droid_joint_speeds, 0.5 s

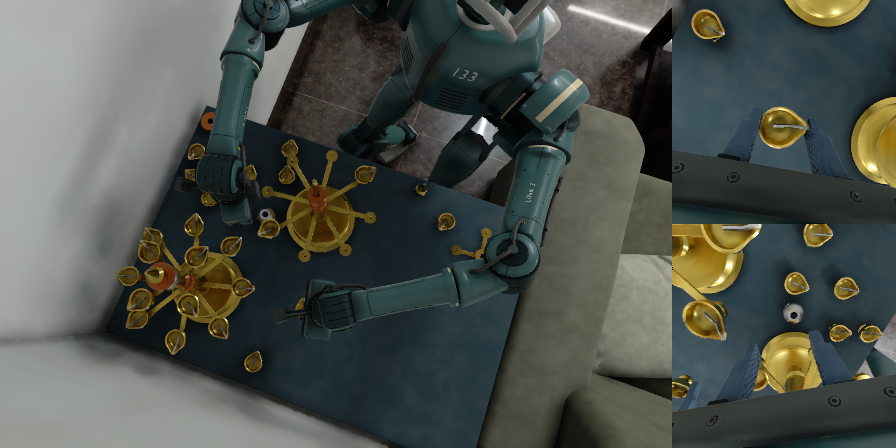R joints 109 7 -107 50 -67 92 73, 585 -69 201, 0 0 -100, -55 -84 -1, 54. L joints 106 28 -116 64 -63 61 -19, 636 166 120, 23 -25 -94, -75 -67 -1, 47. Torso joints 239. Base. Camera 596 225 1120, -13 -15 -98, -74 68 0

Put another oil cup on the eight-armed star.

[-0.27, 0.20, -0.21, 0.17, -0.10, -0.40, 0.90, 0.43, 0.22, 0.25, 0.29, 0.37, 0.29, 0.72, -1.48, 0.66, 0.000, 0.000, 0.000, 0.000]
